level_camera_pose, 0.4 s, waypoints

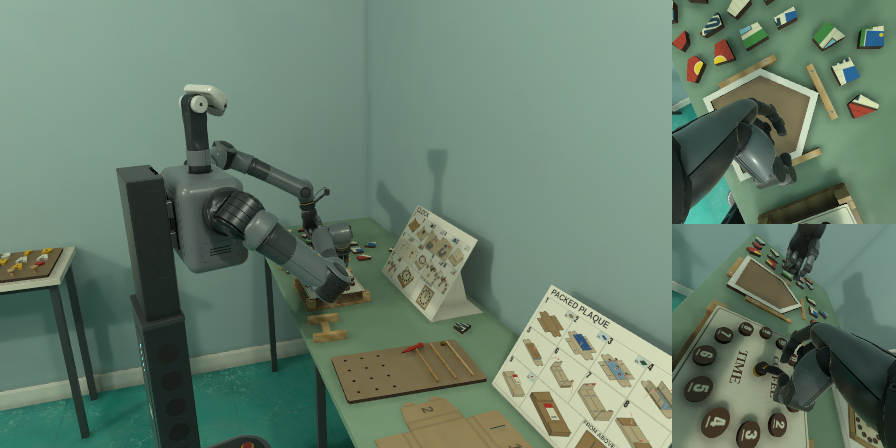R -9 755 1680, 0 100 1, 2 -1 100, 6, tips 17 30 108, 25 62 109, 6 44 75, -13 40 66. L -73 722 1950, 41 71 -58, 27 -70 -66, 14, tips 17 -25 107, 26 -68 109, 6 -44 74, -13 -40 67. Base. Camera 830, -1 32 95, 100 2 0
R498689670500600501502499600006t500500500i500500500m500500500r500500500 L482681738541571442527430434014t500500500i500500500m500500500r500500500 B500500500

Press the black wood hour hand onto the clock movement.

R492691669500600501503499600002t500503499i500495498m500499499r500500499 Lt501500500i500501500
